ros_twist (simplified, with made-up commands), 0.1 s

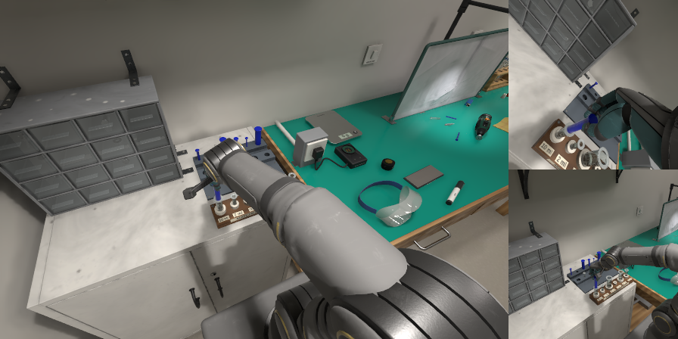R 412 57 139, 5 -3 -100, 100 -2 5, 8, tips 12 29 104, 20 49 105, 5 51 105. Base. Head -24 46. Camera 12 126 602, 63 -28 -72, -41 -91 0

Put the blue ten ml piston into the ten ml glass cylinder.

twist: {linear: {x: 0.002, y: 0.004, z: -0.069}, angular: {x: 0.00, y: 0.00, z: 0.00}}
gripper: {position: 0.000}
thumb: {thumb_x: 0.002, thumb_y: 0.020, thumb_z: 0.000}
index: {index_x: 0.000, index_y: 0.000, index_z: 0.000}
middle: {middle_x: 0.000, middle_y: 0.000, middle_z: 0.000}
cmd_vel: {linear: {x: 0.000, y: 0.000}, angular: {z: 0.00}}
head: {pan: 0.00, tilt: 0.00}
